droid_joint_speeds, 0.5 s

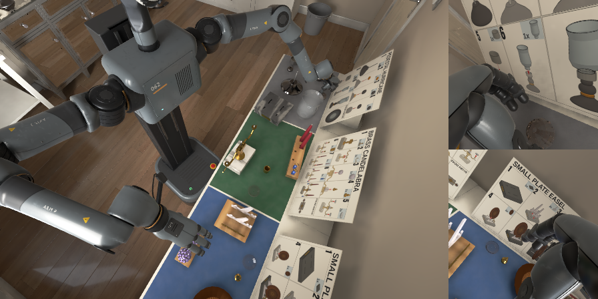R joints 74 111 -75 116 -79 45 -172, 503 -300 333, 0 0 -100, 97 26 0, 96, tips 17 -13 122, 29 106 123, 6 107 125, -18 107 121. L joints 64 82 -123 67 64 -27 106, 490 732 62, -1 0 -100, -33 -94 0, 60, tips 17 -8 124, 27 -85 125, 6 -85 125, -13 -40 66. Torso joints 685. Base. Camera 626 -284 996, -30 33 -89, 74 67 0

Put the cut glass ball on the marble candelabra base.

[0.00, 0.00, 0.00, 0.00, 0.00, 0.00, 0.00, 0.00, 0.000, 0.000, 0.000, 0.000, 0.000, 0.000, 0.000, 0.000, 0.000, 0.000, 0.000, 0.000, -0.20, -0.19, 0.04, -0.21, -0.02, 0.10, 0.12, 0.37, 0.000, 0.000, 0.000, 0.000, 0.000, 0.000, 0.000, 0.000, 0.000, 0.000, 0.000, 0.000, 0.000, 0.000, 0.000, 0.000]
